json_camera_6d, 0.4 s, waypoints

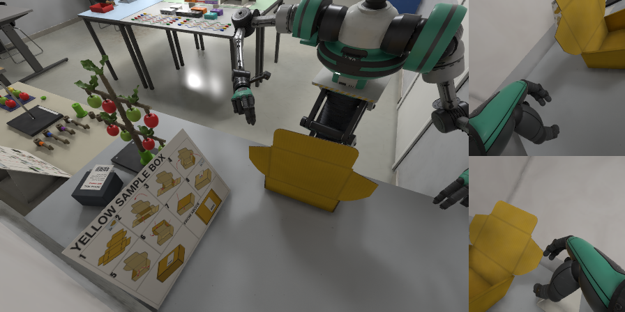R 62 -126 782, 19 98 2, -15 5 -99, 57, tips 15 11 124, 24 83 125, 6 83 125, -10 40 66, -21 39 60. L 584 117 606, -12 73 67, 85 -27 45, 47, tips 15 -16 124, 24 -78 125, 6 -78 125, -9 -40 66, -21 -39 60. Base. Camera 1497, -6 -66 -75
{"right": {"position": [0.062, -0.126, 0.782], "rotation": [0.970, -0.188, -0.155, -0.149, 0.048, -0.988], "gripper": 0.057, "thumb": [0.015, 0.011, 0.124], "index": [0.024, 0.083, 0.125], "middle": [0.006, 0.083, 0.125], "ring": [-0.010, 0.040, 0.066], "little": [-0.021, 0.039, 0.060]}, "left": {"position": [0.584, 0.117, 0.606], "rotation": [-0.506, -0.629, 0.590, 0.854, -0.268, 0.446], "gripper": 0.047, "thumb": [0.015, -0.016, 0.124], "index": [0.024, -0.078, 0.125], "middle": [0.006, -0.078, 0.125], "ring": [-0.009, -0.040, 0.066], "little": [-0.021, -0.039, 0.060]}, "base": [0.000, 0.000, 0.000]}

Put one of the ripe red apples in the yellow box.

{"right": {"position": [0.022, -0.150, 0.777], "rotation": [0.864, -0.097, -0.494, -0.503, -0.196, -0.842], "gripper": 0.057, "thumb": [0.015, 0.011, 0.124], "index": [0.024, 0.083, 0.125], "middle": [0.006, 0.083, 0.125], "ring": [-0.010, 0.040, 0.066], "little": [-0.022, 0.039, 0.059]}, "left": {"position": [0.584, 0.117, 0.606], "rotation": [-0.506, -0.629, 0.590, 0.854, -0.268, 0.446], "gripper": 0.048, "thumb": [0.015, -0.016, 0.124], "index": [0.024, -0.078, 0.125], "middle": [0.006, -0.078, 0.125], "ring": [-0.009, -0.040, 0.066], "little": [-0.021, -0.039, 0.060]}, "base": [0.000, 0.000, 0.000]}
